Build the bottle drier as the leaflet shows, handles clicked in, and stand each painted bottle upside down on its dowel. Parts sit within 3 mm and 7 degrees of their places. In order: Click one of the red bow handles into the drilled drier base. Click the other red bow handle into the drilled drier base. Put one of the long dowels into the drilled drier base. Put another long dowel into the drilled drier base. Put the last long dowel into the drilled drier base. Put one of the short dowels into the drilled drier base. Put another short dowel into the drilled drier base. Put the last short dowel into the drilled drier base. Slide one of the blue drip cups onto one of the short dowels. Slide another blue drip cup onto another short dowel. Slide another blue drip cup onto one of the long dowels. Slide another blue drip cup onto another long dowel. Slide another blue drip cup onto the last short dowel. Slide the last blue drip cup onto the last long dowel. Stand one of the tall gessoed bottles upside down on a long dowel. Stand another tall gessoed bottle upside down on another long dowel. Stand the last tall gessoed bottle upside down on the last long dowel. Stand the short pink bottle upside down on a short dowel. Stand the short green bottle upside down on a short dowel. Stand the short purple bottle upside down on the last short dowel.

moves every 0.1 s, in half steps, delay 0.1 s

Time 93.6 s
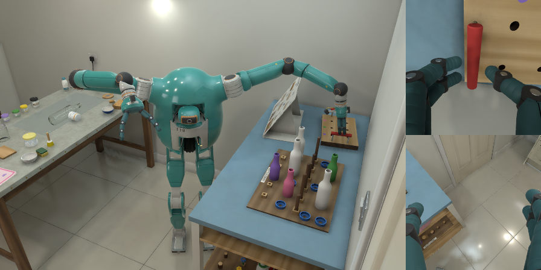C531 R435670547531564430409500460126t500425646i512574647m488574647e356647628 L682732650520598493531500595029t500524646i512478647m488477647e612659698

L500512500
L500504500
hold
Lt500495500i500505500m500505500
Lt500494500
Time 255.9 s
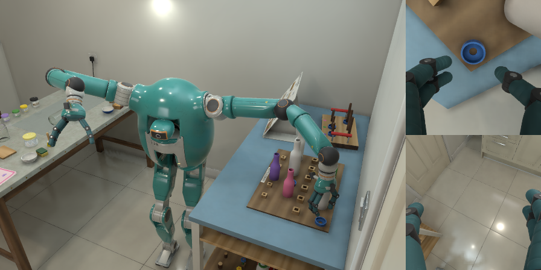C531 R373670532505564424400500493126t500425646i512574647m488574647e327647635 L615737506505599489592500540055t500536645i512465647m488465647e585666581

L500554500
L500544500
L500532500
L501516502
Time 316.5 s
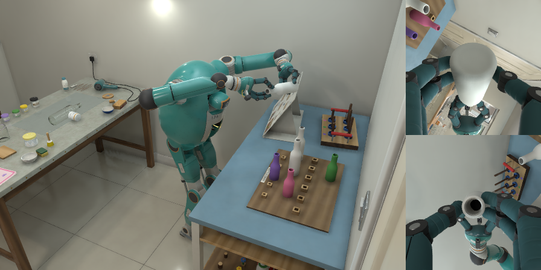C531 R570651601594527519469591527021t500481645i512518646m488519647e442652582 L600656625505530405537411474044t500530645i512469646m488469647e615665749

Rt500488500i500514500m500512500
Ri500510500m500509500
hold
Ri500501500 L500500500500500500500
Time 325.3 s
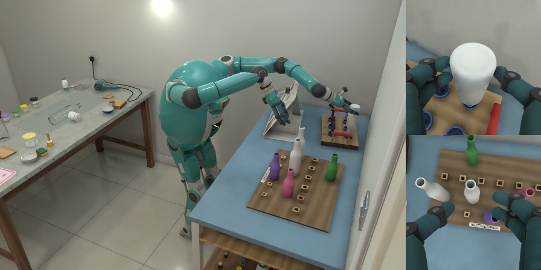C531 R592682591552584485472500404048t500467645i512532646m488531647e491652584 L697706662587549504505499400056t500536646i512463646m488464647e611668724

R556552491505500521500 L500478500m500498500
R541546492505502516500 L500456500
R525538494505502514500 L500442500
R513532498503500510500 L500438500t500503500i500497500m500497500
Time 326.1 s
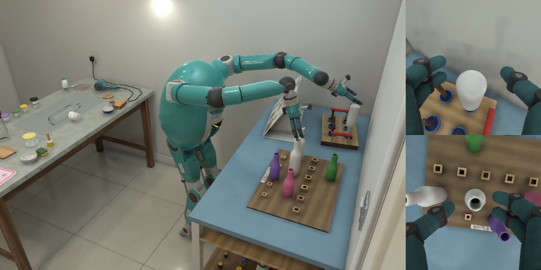C531 R606697588533594490472500404048t500467645i512532646m488531647e514657595 L696689662586550503503500400070t500544646i512457646m488457647e609660725

L463460510505524514500
L447468509506528515500
L433474510506532515500e502466570
R500500500501500502500 L426480510505534514500e499468573
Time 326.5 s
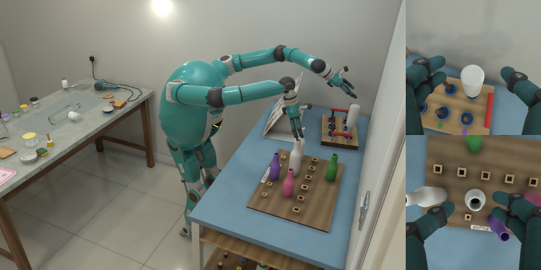C531 R606697588533594490472500404048t500467645i512532646m488531647e514657595 L690681663581557492488503401071t500545646i512457646m488457647e610653736

L421486514504534512500
L415488513504534512500
L411490514503534510500
L406490515500536507500
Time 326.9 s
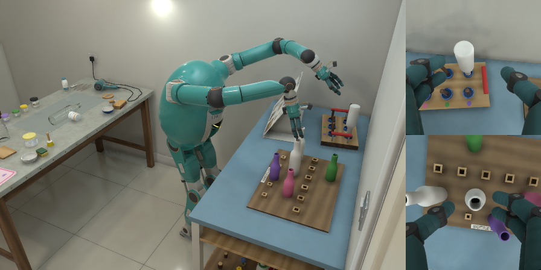C531 R606697589533594491472500404048t500467645i512532646m488531647e514657595 L670677665570566472459505409071t500545646i512457646m488457647e610647752

L404492514499536506500
L401490514498536507500
L404488514496536505500
L408486513496534501500
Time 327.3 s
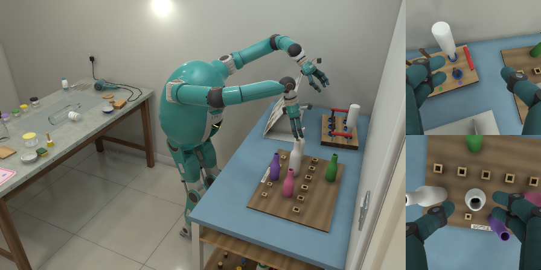C531 R606697589533594491472500404048t500467645i512532646m488531647e514657595 L649674668558568455436503423071t500545646i512457646m488457647e608646767

L420486512496530501500
L434486509496526501500
L455488506496520498500e489494528
L472490503497514500500
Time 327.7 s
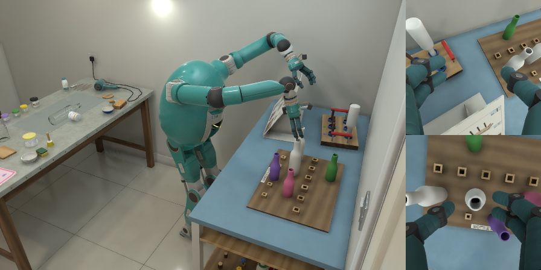C531 R606697589533594491472500404048t500467645i512532646m488531647e514657595 L632671670547566442422501438071t500545646i512457646m488457647e604646778

L486492501
R500502500 L494498499498504501500
hold
L500500500500500500500
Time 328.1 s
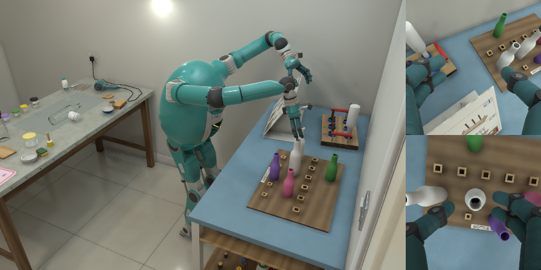C531 R606697588533594491472500404048t500467645i512532646m488531647e514657595 L627669670542565436416500445071t500545646i512457646m488457647e603646781

hold
hold
R499520498
R499540498499500498500
R499550498
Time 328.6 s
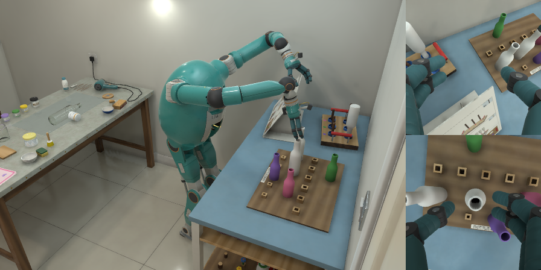C531 R606698589533594491472500404048t500467645i512532646m488531647e514658595 L627669670542565436416500445071t500545646i512457646m488457647e603646781

R499546498
R498540501
R500528500
R500516500
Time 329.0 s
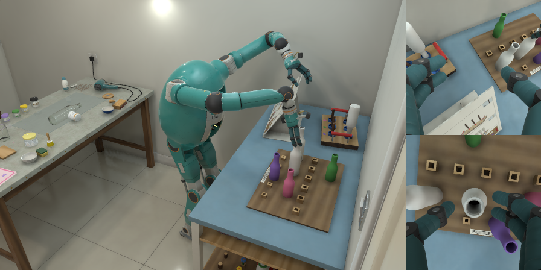C531 R606709588533594490472500404048t500467645i512532646m488531647e512662592 L627669670542565436416500445071t500545646i512457646m488457647e603646780

hold
hold
Rt500504500i500496500m500496500
Rt500505500i500495500m500495500
Rt500505500m500495500
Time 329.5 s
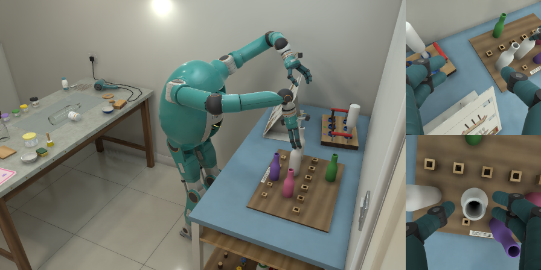C531 R606711588533594490472500404047t500468645i512531646m488531647e512663592 L627669670542565436416500445071t500545646i512457646m488457647e603646781

Rt500505500i500495500m500495500
Rt500505500i500495500m500495500
Rt500505500i500495500m500495500
Rt500505500i500495500m500495500
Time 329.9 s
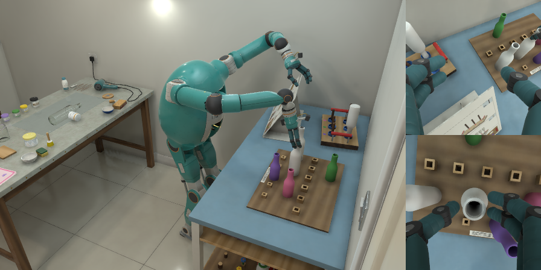C531 R606711588533594490472500404034t500474645i512525646m488525647e512663592 L627669670542565436416500445071t500545646i512457646m488457647e603646781

Rt500505500i500495500m500495500
Rt500505500i500495500m500495500
Rt500505500i500495500m500495500
Rt500505500i500495500m500495500
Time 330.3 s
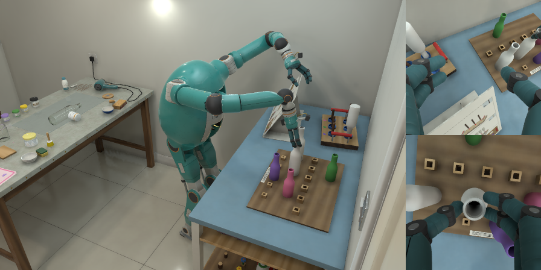C531 R606711588533594490472500404024t500480645i512520646m488520647e512663592 L627669670542565436416500445071t500545646i512457646m488457647e603646781

Rt500499500i500495500m500500499
Rt500509497i500494498m500493498
Rt500518492i500488495m500487495
Rt500522490i500486494m500485494
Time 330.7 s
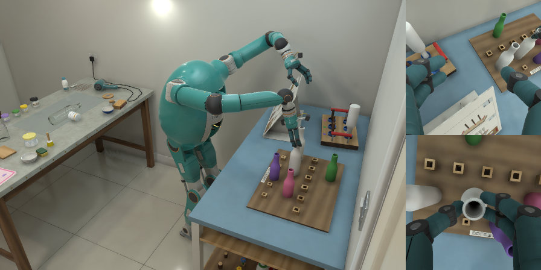C531 R606711588533594490472500404018t500482646i512516647m488517646e512663592 L627669670542565436416500445071t500545646i512457646m488457647e603646780

Rt500517493i500489496m500488496
Ri500489495m500487495
Ri500488495
Rt500517493
R500496500t500518492i500487495m500486495 L500496500498498501500
R500478500 L498480501492492509500
R500452500 L496464501483486520500
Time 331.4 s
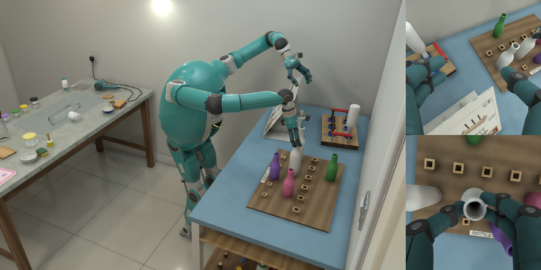C531 R606711588533594490472500404016t500483645i512516646m488517646e512663592 L627669670542565436417500445071t500545646i512457646m488457647e603646780

R500426500t500519491i500486494m500485494 L487452500473478530500
R500412500t500520491i500485494m500484494 L478452497467474539500
R498402501503504498500t500522490i500484493m500482493 L471456494463472545500
R498398501508506491500 L468462494463470547500
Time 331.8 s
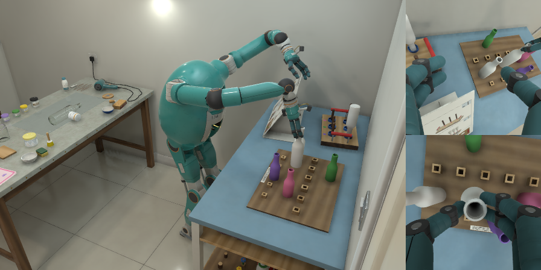C531 R606696588533594490472500404016t500483645i512516646m488517646e513657595 L624660670539560430429471436071t500545646i512457646m488457647e602645782

R495398504516508485500 L464466495464472549500e491496514
R490402507525512479500 L461470494464474549500e490496517
R487410512534518472500 L461472491464474552500e492498513
R483416520539520466500 L462470489465474553500
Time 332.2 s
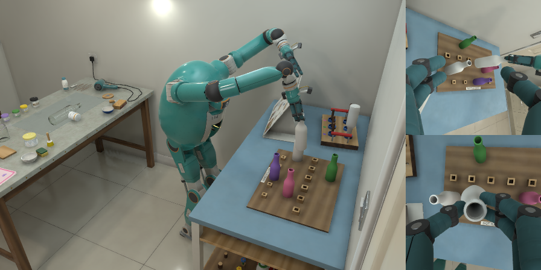C531 R605675589542591499466515407016t500484645i512516646m488517646e511649595 L616652668534553422461432438071t500545646i512457646m488456647e600644785

R476444525547520466500e428512454 L462478486466476555500
R473456530551518465500 L465478479468478554500
R470472537554516465500 L470488473471482549500
R470492540556514468500 L475500466477486542500
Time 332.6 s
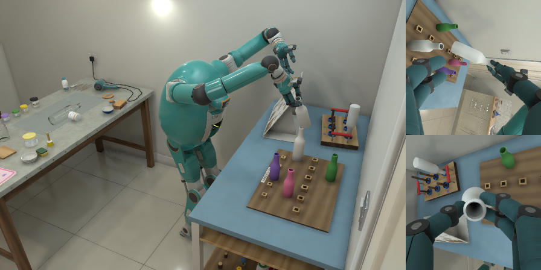C531 R600659595566573519462553424016t500483645i512516646m488517646e496651586 L608646665529543415503410456071t500545646i512457646m488456647e599642786

R463492545557512470500 L481500464482490533500
R458492551557510470500 L487502470488494524500
R450492557559508472500 L493502483492496513500
R448490558557504473500
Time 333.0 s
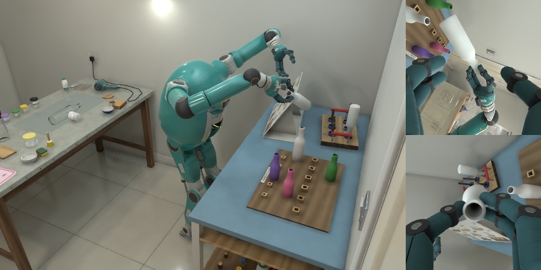C531 R593657606582544536472586457016t500483645i512515646m488517646e478662578 L603646657525538411530409470071t500545646i512457646m488456647e602643780

R453486547552500476500
R462486533545500479500
R475486516534498485500 L502502499
R485488506523498491500
